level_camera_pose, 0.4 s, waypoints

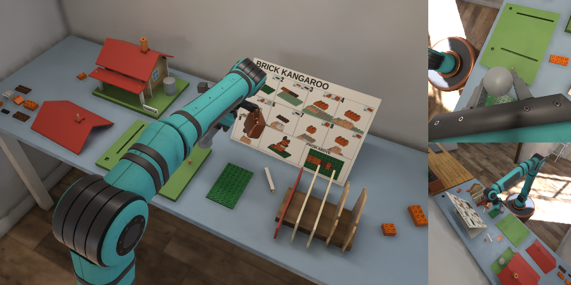R -32 787 756, -53 84 -10, -12 5 99, 46. Base. Camera 977, 0 74 68, 100 0 0
R492697439447584490488505599046 B500500500

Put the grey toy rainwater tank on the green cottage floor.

R479717446443581488479500598036
